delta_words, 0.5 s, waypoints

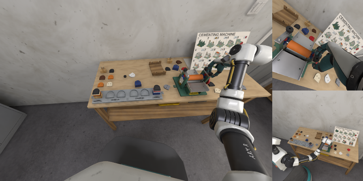R 490 421 454, 0 100 0, -1 0 100, 34, tips 15 22 125, 23 71 125, 6 72 125, -10 41 65, -21 39 59. Base. Camera 578, -2 80 60, 100 2 0

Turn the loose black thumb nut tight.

R left 1 down 2 tipaway 0 open 1i500501500r500500500l500500500 B500500500
